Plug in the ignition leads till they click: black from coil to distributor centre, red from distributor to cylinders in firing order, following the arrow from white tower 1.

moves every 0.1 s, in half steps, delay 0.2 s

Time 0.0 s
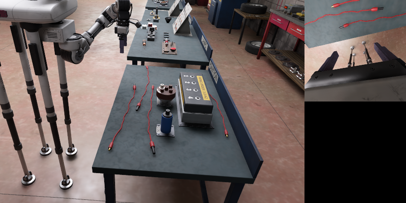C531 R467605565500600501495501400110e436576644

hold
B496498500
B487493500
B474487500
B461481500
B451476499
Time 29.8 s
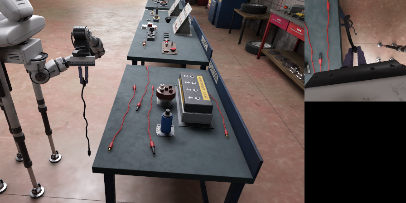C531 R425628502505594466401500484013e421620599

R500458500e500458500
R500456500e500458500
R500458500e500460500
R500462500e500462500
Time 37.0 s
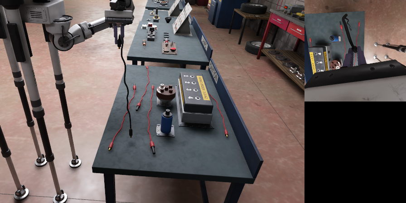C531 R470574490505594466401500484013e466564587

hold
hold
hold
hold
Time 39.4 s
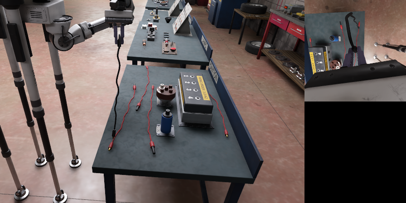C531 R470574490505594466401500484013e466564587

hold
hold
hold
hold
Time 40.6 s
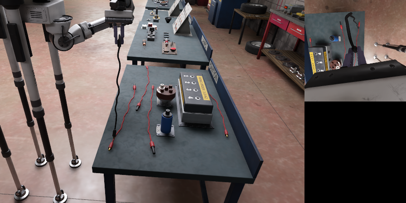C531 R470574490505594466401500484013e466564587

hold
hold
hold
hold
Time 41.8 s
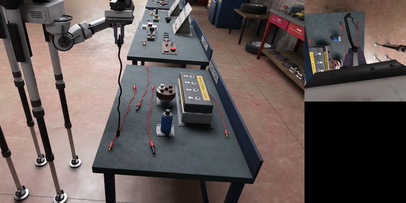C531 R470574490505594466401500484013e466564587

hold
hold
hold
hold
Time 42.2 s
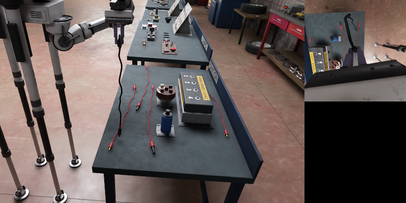C531 R470574490505594466401500484013e466564587

hold
hold
hold
hold
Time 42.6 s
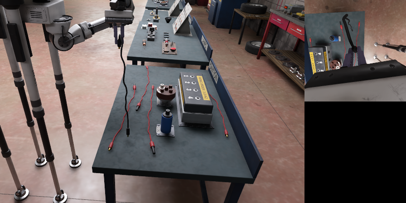C531 R470574490505594466401500484013e466564587

hold
hold
hold
hold
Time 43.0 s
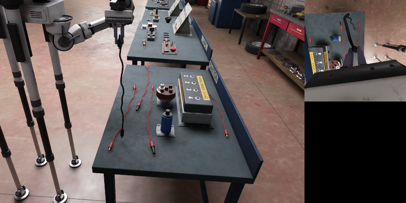C531 R470574490505594466401500484013e466564587

hold
hold
hold
hold
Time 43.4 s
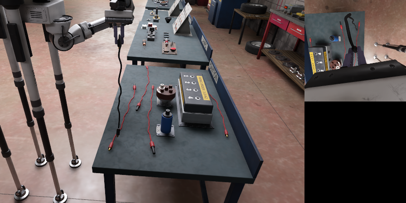C531 R470574490505594466401500484013e466564587

hold
hold
hold
hold
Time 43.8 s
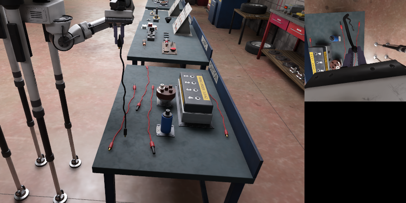C531 R470574490505594466401500484013e466564587

hold
R520500503
R540498504500498500500
R552500504500496500500
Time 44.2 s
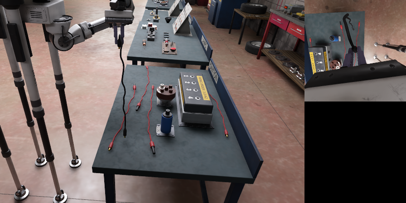C531 R470574490505594466401500484013e466564587

R554502507
R552506513498496500500
R553514521498494500500e496512516
R552530533500492500500
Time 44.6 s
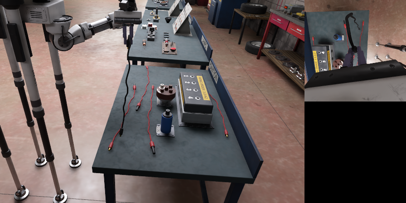C531 R480574491505594467402499482013e467566587

R549544545500490498500
R545556554500490498500
R541558559500490500500
R539560561500490500500e476544550
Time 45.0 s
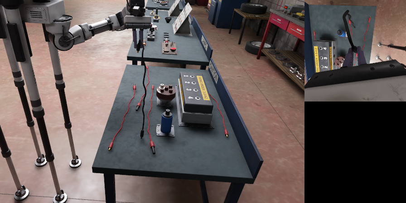C531 R491581499508594467403500476013e466570592

R539562559500490500500e475540545
R539562559500490500500
R539560559500490500500
R539560561500490500500
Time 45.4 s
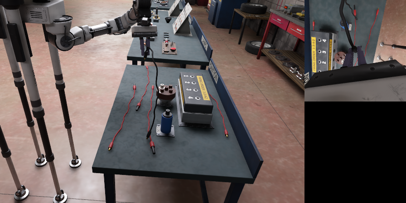C531 R499594511510594467405499470013e461580602

R539560561500488500500
R539562559500488498500e472536530
R539560559502490499500e473532528
R537558558500490500500e474532524
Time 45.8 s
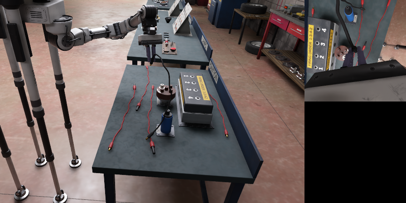C531 R507606524512594468407499462013e456590609

R536556556500490500500
R530546546500492500500
R521536532500494500500
R512518517
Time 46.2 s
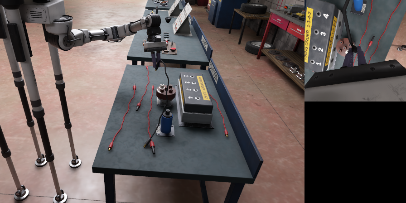C531 R515619537515594469410499456013e449599615

hold
hold
hold
hold
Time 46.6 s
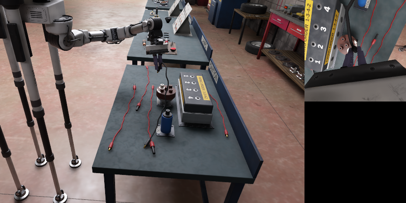C531 R517622539515594469411499454013e448600616

hold
R498500500
R496500501
hold
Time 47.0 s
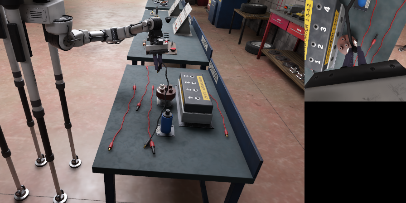C531 R517622539515594469411499454013e448600616

R500498500
hold
R502502500
R508510502495500497500
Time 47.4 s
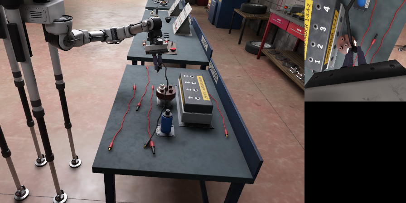C531 R516622539515594469411499454013e448600616

R516518504489500493500
R523526506484500490500
R527530507480500489500
R529532507479500487500e474554506
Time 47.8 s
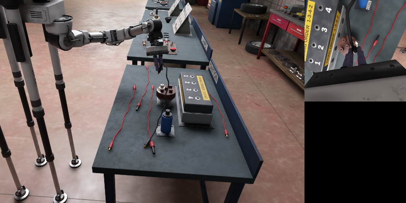C531 R518624539518592465411500455013e447603616

R530532505479500487500e472552506
R529532507479500487500
R529532507478500489500
R525530506480500489500
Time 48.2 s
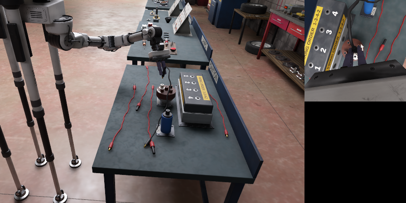C531 R524631540526584452411501455013e442614617

R522528503483500492500
R515526499489500493500
R509524498
R502516499
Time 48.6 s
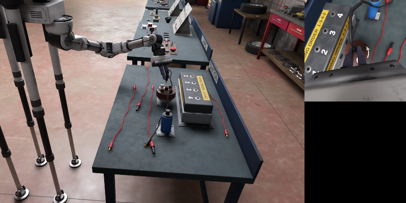C531 R529637542531575441411501455013e437625616

hold
hold
hold
R500508500
R500516500500498502500
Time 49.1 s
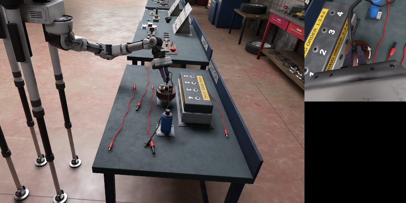C531 R530640541532574440411502455013e436628615

R500520500
R500516500
R500512500
R500510500
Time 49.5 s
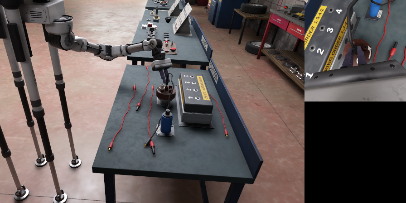C531 R530643541531574441411501454013e436629615

R500508500
Re501494504
hold
hold
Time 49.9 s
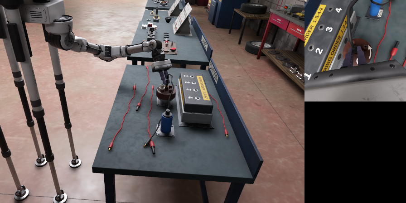C531 R530644541532573440411501454013e435630614

R500516500503502503500
R500526498
R500534498505500505500
R500538498506500508500
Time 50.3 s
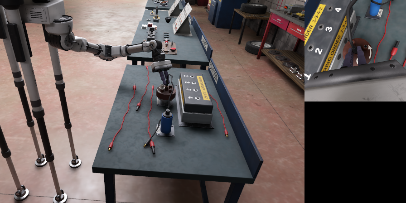C531 R530645541531574440411501455013e435630615

R500546498
R500554498508500508500
R500546498
R500544498
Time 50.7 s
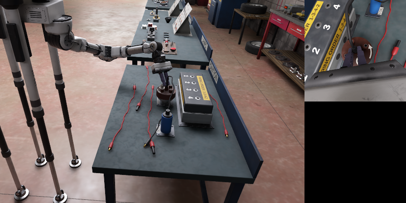C531 R530647541531574440411501454013e435631614

R500534498507500506500
R500520498505500503500
R500508500504500501500
R498498500502500500500
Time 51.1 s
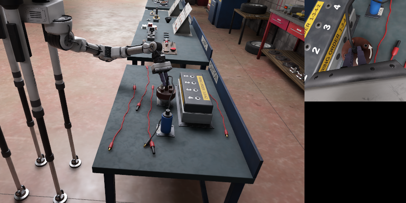C531 R530647541531574440411501454013e435631614

R498496500
hold
hold
R498494500500502498510
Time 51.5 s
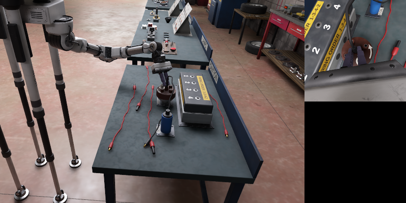C531 R530647541531574441411501454013e435631614

hold
hold
R498494500500500500500
hold
hold
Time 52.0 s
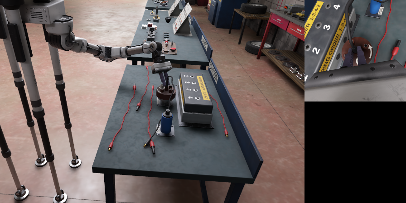C531 R530647541531574441411501454013e435631614

R498494508
R491478520e490486514
R481458537502496500500e484474525
R476444548505490503503e480466532
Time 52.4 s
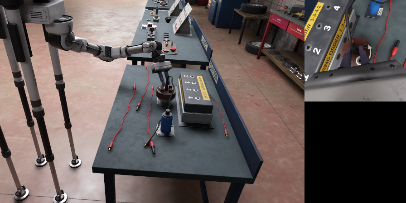C531 R530646541531574441411501454023e435631614

R477452544511480507500
R488474526516472510500
R493494511518468512500
R497500505517466514500
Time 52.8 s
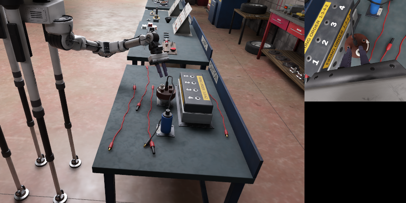C531 R525635550535578448416501446026e432623621

R495500505517466516500
R493498504515466516500
R493500504515466516500
R494500501514466518500e531458493
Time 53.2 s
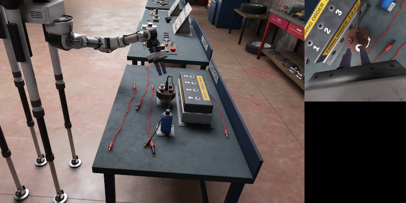C531 R524635552537586465429501429026e435617621

R491500494512466519500
R489500487510466519500
R487504478510466519500
R487504470508466518500
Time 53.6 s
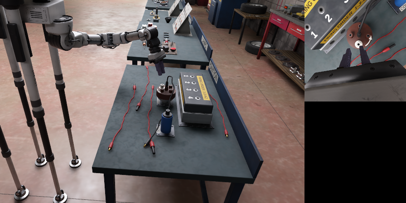C531 R522635552532593482449501414026e441609620

R487506462508466518500
R484506455505466520500e547476460
R484508447504464519500e544458463
R482508440502464519500e542458461
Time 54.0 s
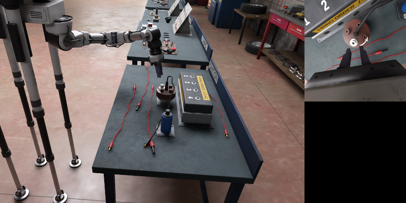C531 R520635546522597494471501404026e450605614

R481508434502464519500e544464453
R480510427502464519500e543466449
R482512422500464518500e543478442
R479512417498464518500e539498440
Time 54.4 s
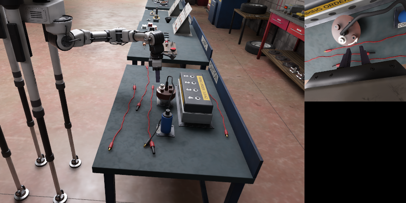C531 R516637534509600500497501400026e459597605

R478512410496464517500e539508433
R478514404496464517500e535512432
R479514400494464515500e531518431
R479516398492464515500e526518434
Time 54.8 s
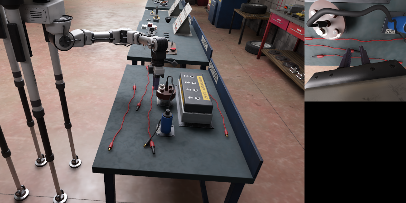C531 R512640517496600500523501403026e468595592

R481516399492464517500
R483516399492464517500
R483518399490464514500
R483520399488464514500
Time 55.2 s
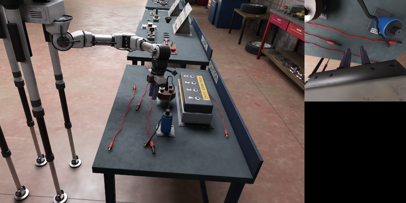C531 R508643493484598492550501413026e475600574

R487524402487464513500e506528448
R490526403487464513500
R495532410485466511500
R501538418485468511500
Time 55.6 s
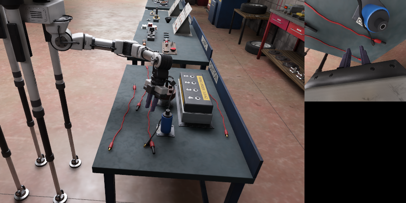C531 R505647475479596481568501427026e476604564

R507542436485474511500
R513540456488480507500
R512530476491488504500
R506514491
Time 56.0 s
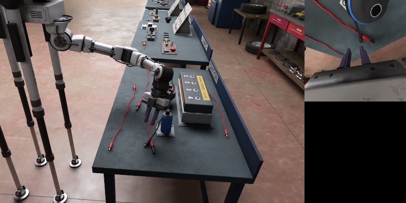C531 R505654458476591467583501444026e476612555

hold
hold
hold
hold
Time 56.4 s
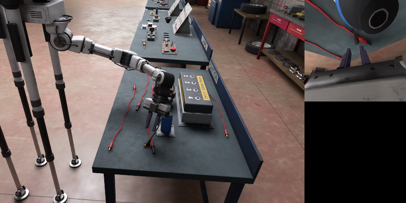C531 R507658455476590462585501448026e475615554

hold
R501500502
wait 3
R491512486502500499497
R484524472505500497500
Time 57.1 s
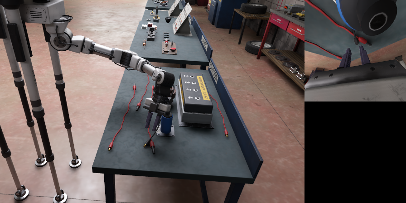C531 R507658455477590462585500448026e475615554

R477538457507502496500
R476542455508502494500
R480542462507502496500
R486538474
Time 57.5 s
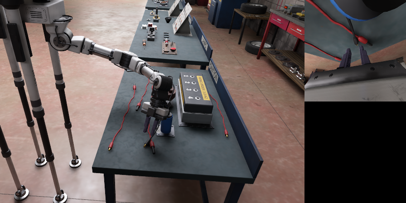C531 R504663450478591465585501448026e475616550

R489536485500500498500
R490534491
R492520506
R496508517
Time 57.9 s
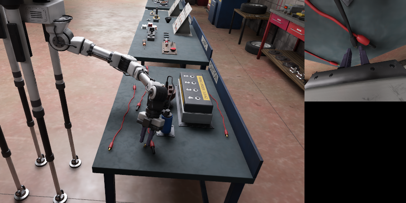C531 R501671444480593468585500447023e474619544

R500500527
R500500527e502498525
R502500525
R503500523
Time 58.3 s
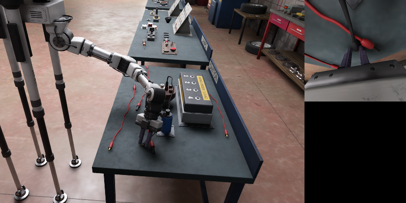C531 R499674447480593468585500447023e473621547

R503500515
hold
hold
hold
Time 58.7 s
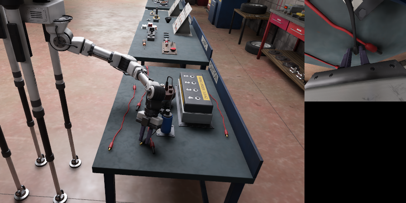C531 R500674451480593468585500447023e473621552

hold
hold
R502500500497502503500
R502500499493504504500
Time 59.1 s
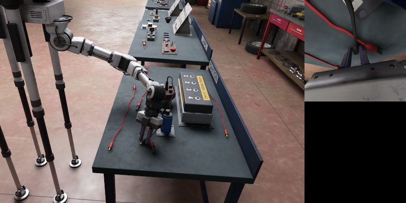C531 R500674451480593468585500447023e473621551

R502500499490504506500
R500502500490504506500
R500500500490504506500
R502500499490506506500
